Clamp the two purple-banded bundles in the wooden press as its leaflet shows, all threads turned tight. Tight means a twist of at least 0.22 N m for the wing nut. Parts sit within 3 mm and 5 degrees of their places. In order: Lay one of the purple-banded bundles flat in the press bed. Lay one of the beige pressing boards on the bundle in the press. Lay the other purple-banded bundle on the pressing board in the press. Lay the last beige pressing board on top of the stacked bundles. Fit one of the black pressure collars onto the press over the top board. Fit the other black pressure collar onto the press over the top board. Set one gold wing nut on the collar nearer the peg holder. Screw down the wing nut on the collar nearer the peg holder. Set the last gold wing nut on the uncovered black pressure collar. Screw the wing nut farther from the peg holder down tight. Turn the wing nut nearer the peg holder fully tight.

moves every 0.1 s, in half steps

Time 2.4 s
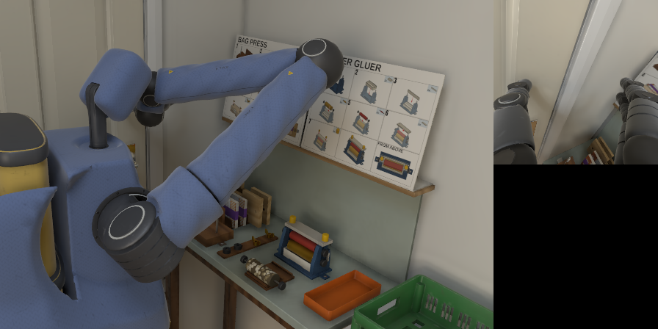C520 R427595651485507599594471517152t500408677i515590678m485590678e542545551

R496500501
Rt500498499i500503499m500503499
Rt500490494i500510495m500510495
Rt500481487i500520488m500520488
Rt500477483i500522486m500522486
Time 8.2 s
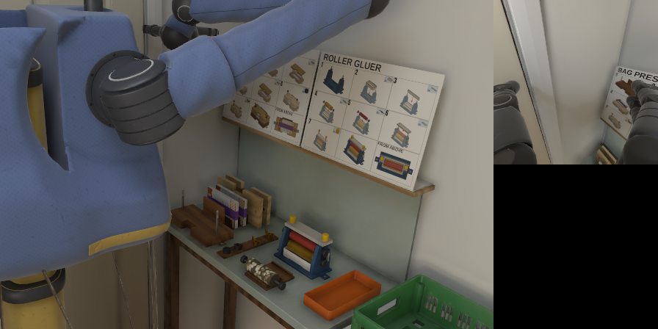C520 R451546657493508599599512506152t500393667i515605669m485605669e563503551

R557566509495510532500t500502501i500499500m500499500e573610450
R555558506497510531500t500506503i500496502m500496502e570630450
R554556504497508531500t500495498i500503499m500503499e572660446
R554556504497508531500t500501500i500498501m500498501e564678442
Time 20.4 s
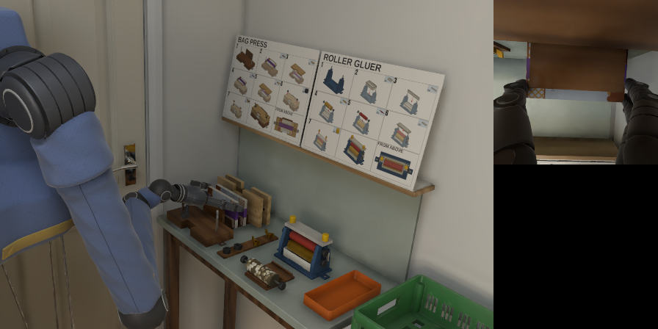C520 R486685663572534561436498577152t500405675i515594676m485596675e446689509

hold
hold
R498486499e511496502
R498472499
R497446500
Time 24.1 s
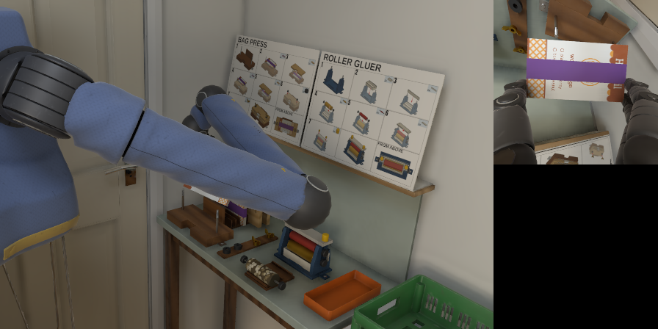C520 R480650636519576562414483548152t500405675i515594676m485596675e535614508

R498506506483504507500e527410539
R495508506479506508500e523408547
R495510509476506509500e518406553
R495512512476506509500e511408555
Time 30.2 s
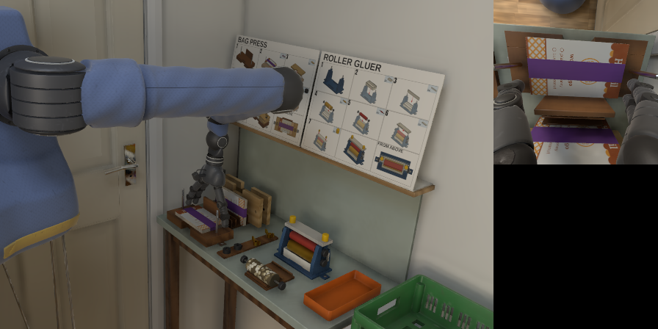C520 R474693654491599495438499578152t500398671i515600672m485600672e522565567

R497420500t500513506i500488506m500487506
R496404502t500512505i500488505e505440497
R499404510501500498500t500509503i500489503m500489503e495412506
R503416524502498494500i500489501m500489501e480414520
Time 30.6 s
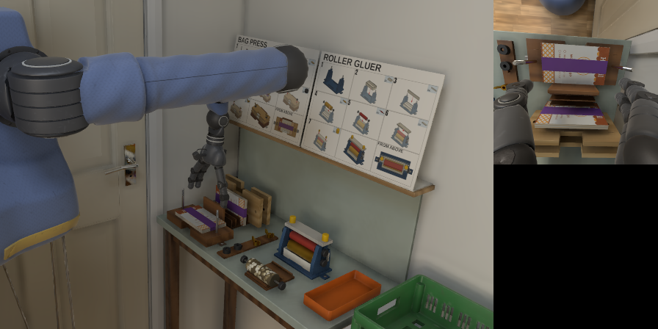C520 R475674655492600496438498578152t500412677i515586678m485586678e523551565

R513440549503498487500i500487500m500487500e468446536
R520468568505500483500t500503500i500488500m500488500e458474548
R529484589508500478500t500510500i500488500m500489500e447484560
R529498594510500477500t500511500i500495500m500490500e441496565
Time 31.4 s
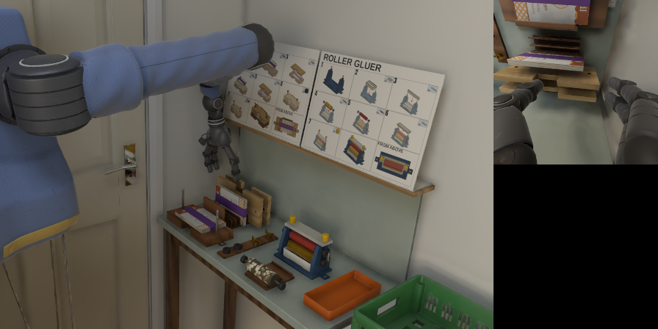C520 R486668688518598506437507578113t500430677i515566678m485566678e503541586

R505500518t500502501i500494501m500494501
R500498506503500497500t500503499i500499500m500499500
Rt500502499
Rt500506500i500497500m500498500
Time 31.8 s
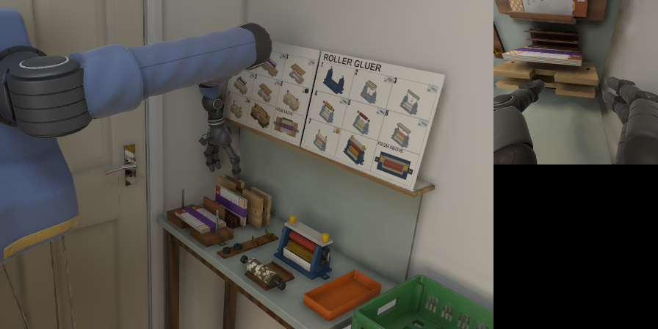C520 R487668689520598507438507578110t500431677i515564678m485564678e501541588

Rt500502500i500501500m500502500
hold
hold
hold
R500516497i500501500
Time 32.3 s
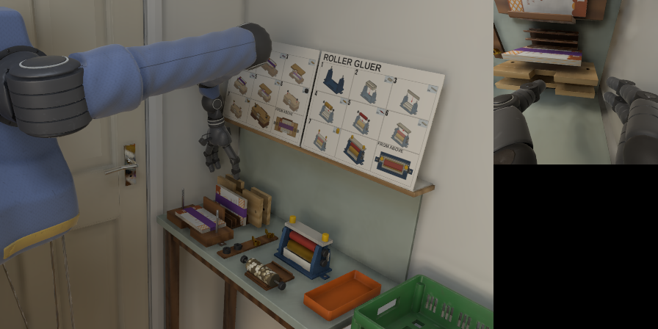C520 R487668689520598507438507578109t500434677i515565678m485566678e501541588

R501534496501500498500
R504544498
R504540501
R504530501
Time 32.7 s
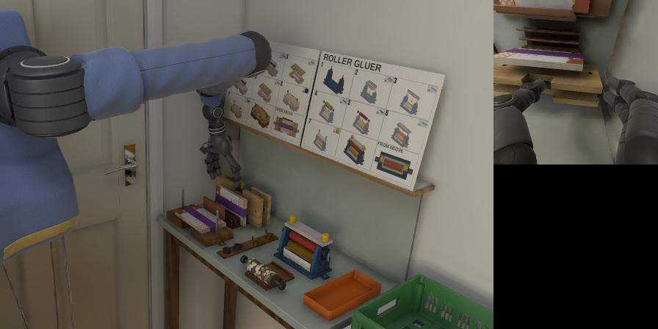C520 R488677689521598508438507578109t500434677i515565678m485566678e501547588

R503518500
R500506500
hold
hold
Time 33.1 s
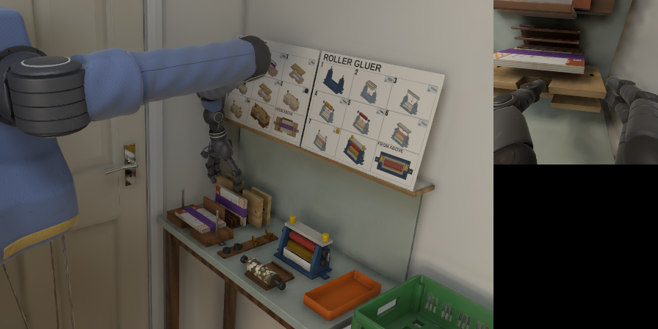C520 R489679689521598508438507578109t500434677i515565678m485566678e501549589

Rt500504500i500497500m500497500
Rt500512500i500489500m500489500
Ri500489500
Rt500508500i500489500m500489500
Rt500496500i500502500m500496500
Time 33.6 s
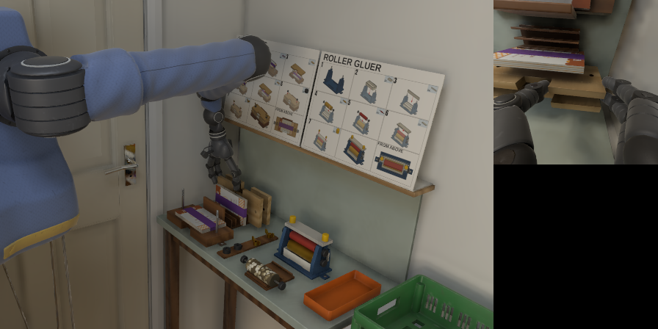C520 R489679689521598508438507578091t500443677i515556678m485557678e501549589

Rt500499500i500497500
Rt500507500i500493500m500493500
Rt500513499i500487499m500489499
hold
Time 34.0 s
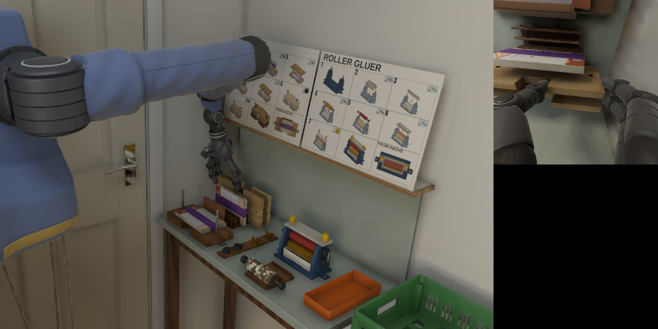C520 R489679689521598508438507578089t500443677i515554678m485554678e501549589

Rt500516499i500485499m500485499
Rt500517499m500484499
hold
Ri500490499
R497494500
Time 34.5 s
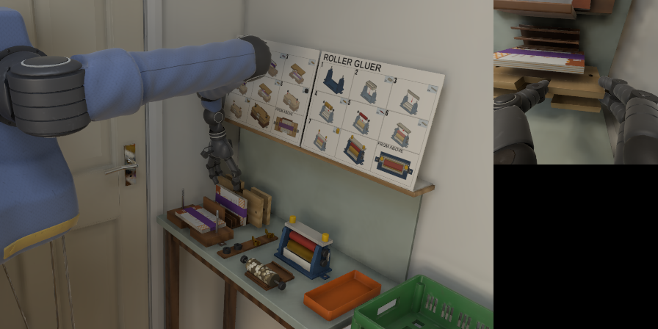C520 R489680689520598508437507578086t500443677i515550678m485553678e501549588

R497484500
R496470499e495482503
R497446497
R494422498
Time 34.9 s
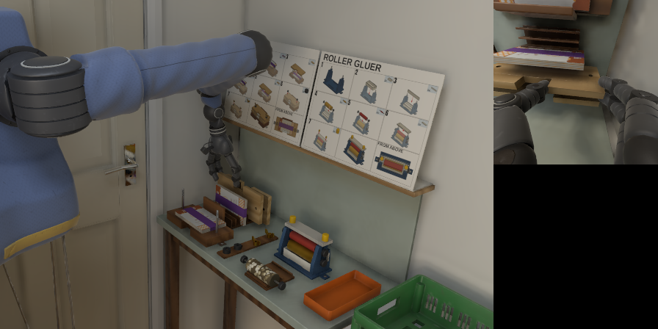C520 R488676689520598508438506578086t500443677i515550678m485553678e502545588

R489404491
R483400483
R483404474501498498500e510440479
R484416470504496495500
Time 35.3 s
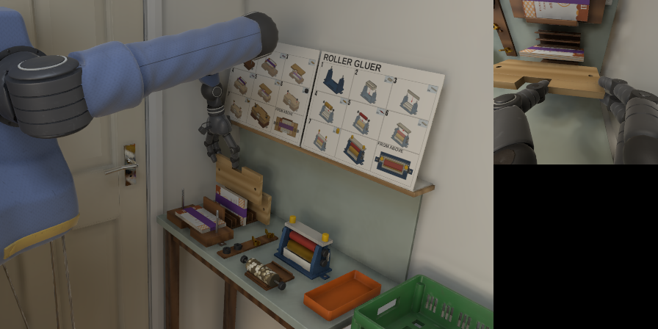C520 R486654686521597510437506578086t500443677i515550678m485553678e505532583

R491438465512492492500
R497462460519488490500
R505482454523484489500
R510492453527482487500
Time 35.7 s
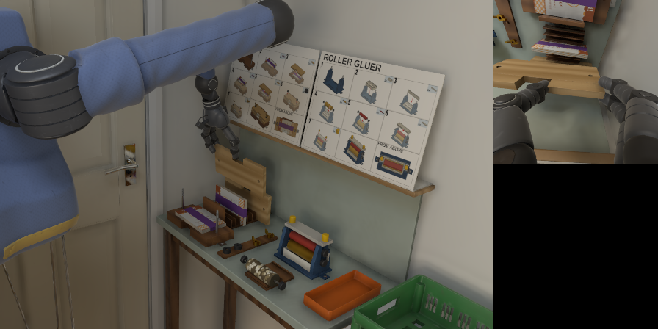C520 R486645678526593525431500572086t500443677i515550678m485553678e515524570

R508496451529482488500
R507496453530482487500e557506422
R507496453530480487500e555510418
R507496453530480487500e558522413
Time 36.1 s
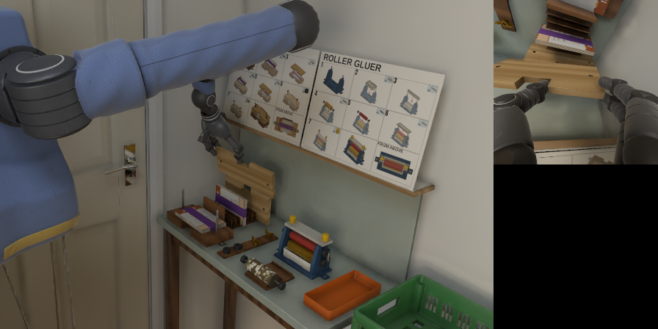C520 R488645669529583548421492561086t500443677i515550678m485553678e527524553

R507496453530482487500e560532404
R508498454530482487500e558542400
R508498454530480487500e559552387
R508498454530480487500e557560377
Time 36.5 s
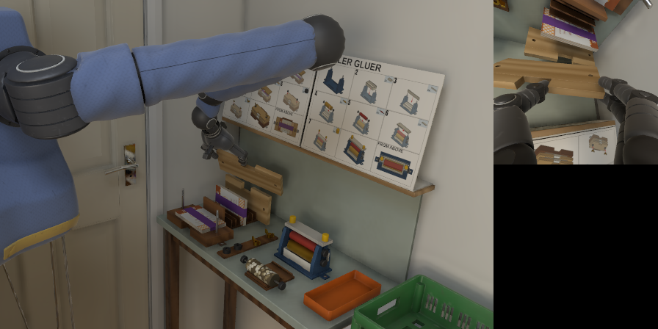C520 R490644659527567569413487547086t500443677i515550678m485553678e539532532

R507498458529484488500
R507498461528484490500e545592375
R505498467525484490500e537610378
R504500469526486488500e528618386
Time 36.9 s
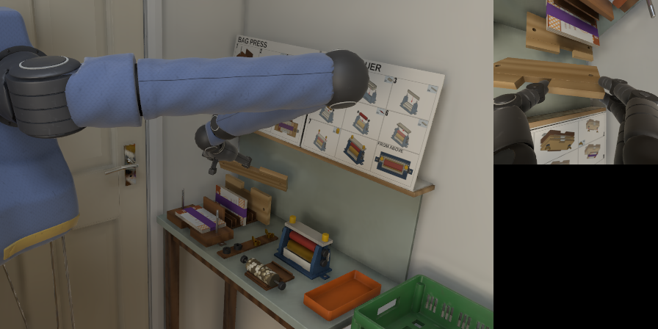C520 R492644651523551583407486535086t500443677i515550678m485553678e548548508

R501502469527488487500e516618405
R493508475526494486500e505614443
R482510484526500486500e495604485
R470516492524504484500
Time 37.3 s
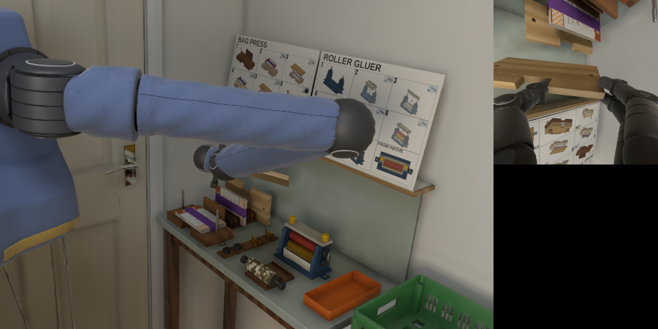C520 R491645646523535591405489529086t500443677i515550678m485553678e549569497

R462522498520510483500
R460524503519514485500
R462522507516514488500
R465520507512514489500
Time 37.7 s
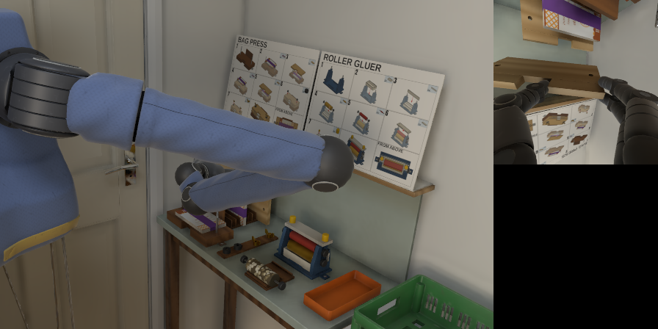C520 R484650646533523592407494535086t500443677i515550678m485553678e543593508

R467516508511514491500e452600561
R465514509511512491500e444604552
R465516509509512489500e439620527
R465514509508512491500e435634499
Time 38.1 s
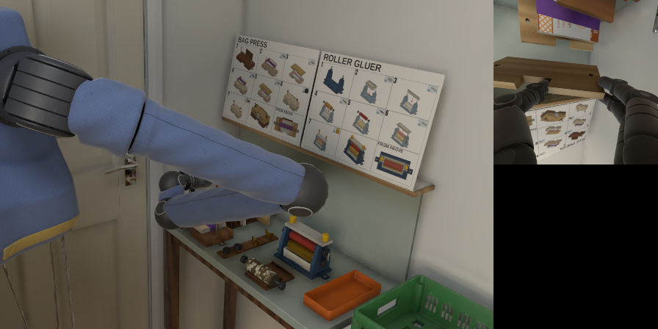C520 R478653647542516589410496543086t500443677i515550678m485553678e533614517

R472510508508510491500e435630475
R478508504507510492500e435618465
R478510504508508494500e435606467
R478510504507508492500e434594472
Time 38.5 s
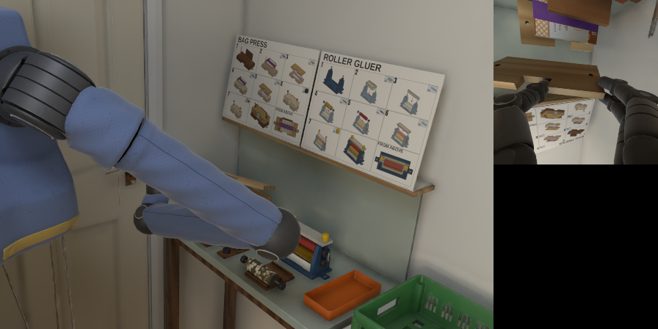C520 R474656648549512587413498549086t500443677i515550678m485553678e519639511

R478510504507508492500e435586477
R478508504505508494500e435576480
R476510503505508494500e432572483
R472514505508512491500e409586482
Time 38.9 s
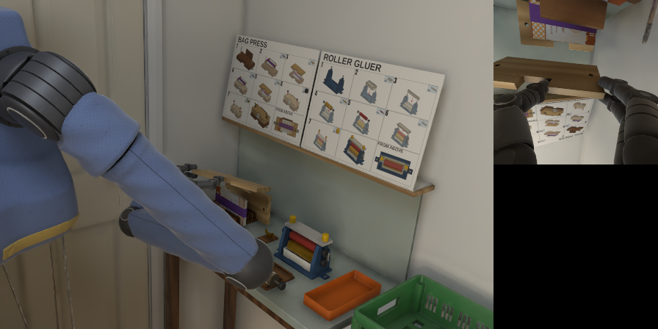C520 R470658649554507584416499554086t500443677i515550678m485553678e505657507

R464518508509514489500e388596485
R459522507509516489500e379592490
R455522509509518489500e371584493
R447528512512520486500e347586499
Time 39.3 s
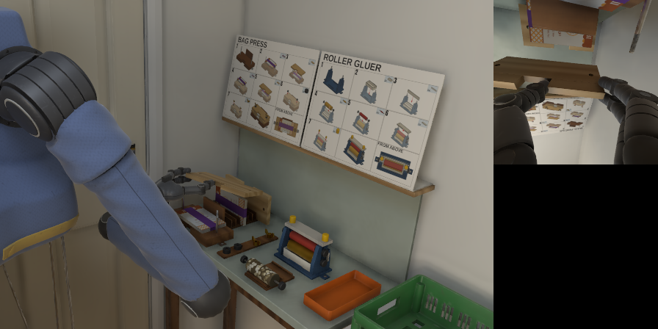C520 R463663651564499577423500564086t500443677i515550678m485553678e479676505

R440534514513524485500e325580506
R434538514514526483500e315568514
R433536513514528483500e314550521
R444532512512522486500e348532522
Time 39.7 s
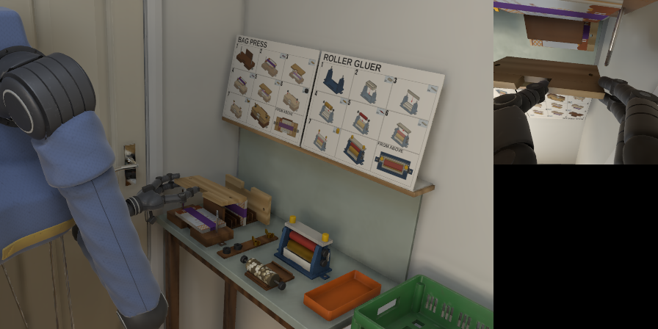C520 R452671653576485563437501577086t500443677i515550678m485553678e441691508

R460520510508514491500e398514517
R480510504505508494500e448506511
R492502501
hold
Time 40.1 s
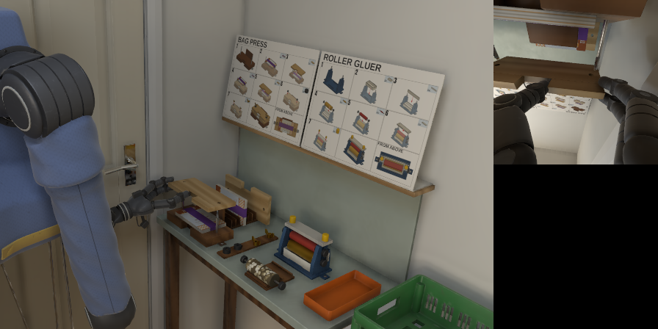C520 R447674654580479556443500582086t500443677i515550678m485553678e426693510

hold
hold
hold
hold
R496498502500498497500e494500495
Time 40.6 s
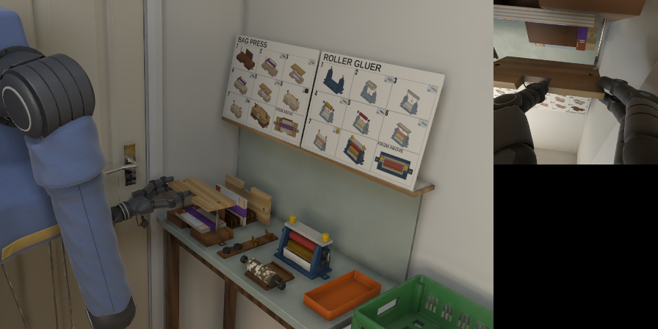C520 R447674654580479556443500582086t500443677i515550678m485553678e426693510

R494502500501498496500e482502490
R493506502502500494500e477504490
R490510502502500494500e477504493
R493514502501498496500e478504492
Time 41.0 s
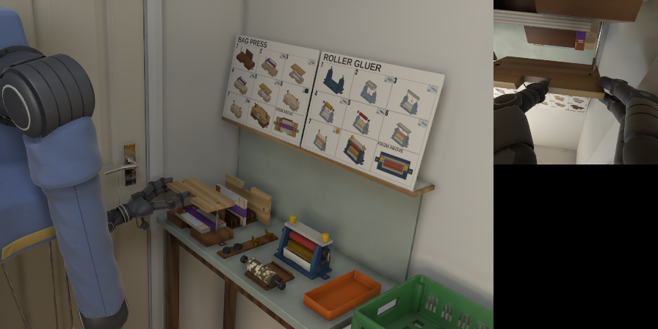C520 R446675655579476556442500582086t500443677i515550678m485553678e421694508

R494518500503498497500e476504487
R494522500e465506485
R497526500e454506483
R497538500e441504480
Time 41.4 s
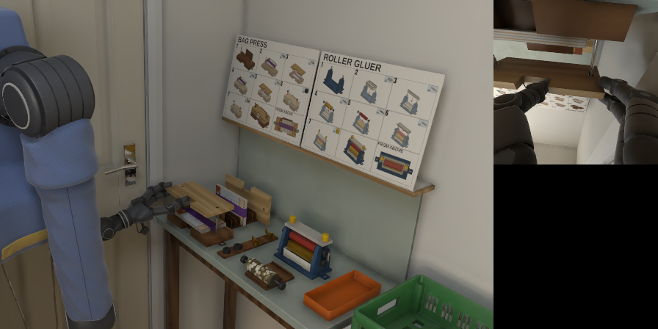C520 R445680655579475556442499581086t500443677i515550678m485553678e414695505

R497550500e432502478
R496552499e435500483
R496550499i500488499e447500488
R496536502e467500495
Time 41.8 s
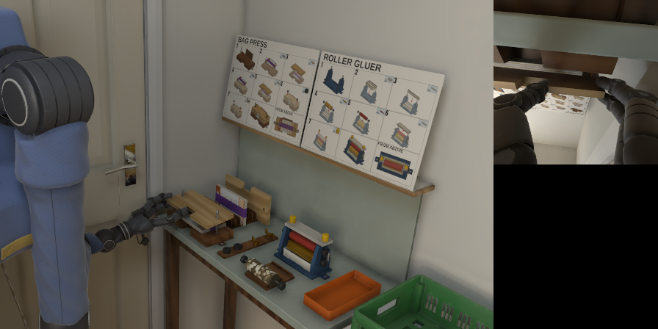C520 R446691655579474556442499581083t500443677i515546677m485552678e400695502

R494522500
hold
R494502500
hold
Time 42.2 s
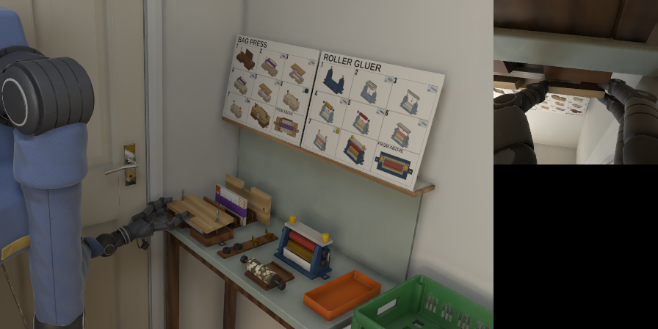C520 R446694655579474556442499581083t500443677i515546678m485552678e398695501

hold
Ri500492500m500487499
Rt500510499i500499500m500493499
Rt500499500i500511501m500505500
Rt500491500i500519500m500513500
Rt500489500i500520500m500514500
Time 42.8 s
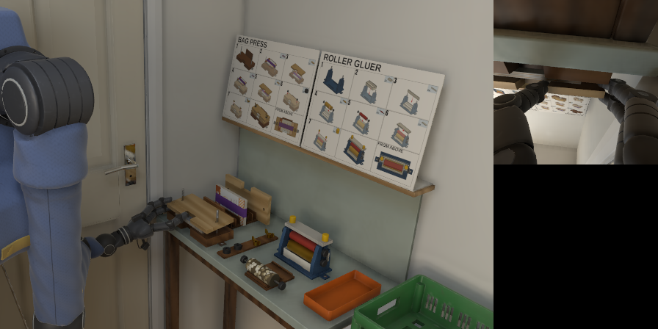C520 R445694655579474556442499581091t500441677i515551679m485557679e398695501

Ri500519499m500512499
Rt500494499i500508499m500504499
Rt500498500i500501500
Rt500501500i500498500m500499500
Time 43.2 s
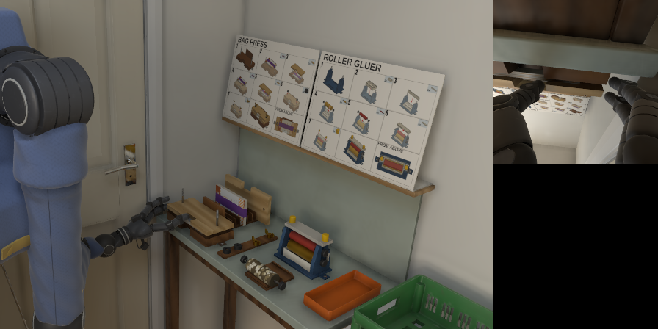C520 R445694655579475556442500581113t500432676i515568678m485567678e398695501

Rm500499500
Ri500498500
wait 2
R490496494
R479494484
